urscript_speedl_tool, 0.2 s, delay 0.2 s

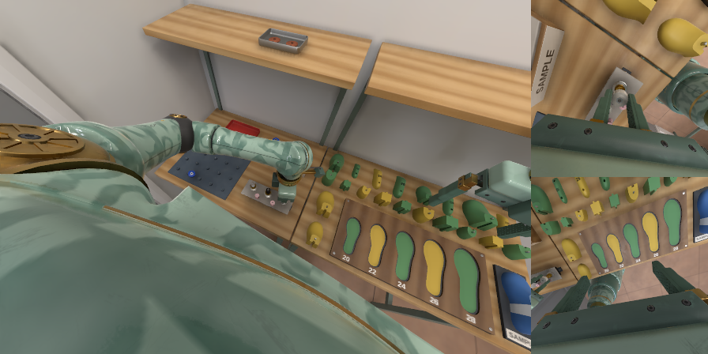R 402 338 113, 0 100 0, 84 0 -54, 110. L 65 546 254, 0 100 0, -13 0 -99, 26. Base. Head 32 59. Camera 630, 0 86 51, 100 0 0

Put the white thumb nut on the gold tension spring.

speedl(in_tool([0.000, 0.000, 0.000, 0.00, 0.00, 0.00]), a=5) # right
rq_move(0) # right
speedl(in_tool([-0.001, -0.002, 0.001, 0.00, 0.00, 2.16]), a=5) # left
rq_move(217) # left
set_base([0.000, 0.000, 0.00])
set_head([0.00, 0.00])
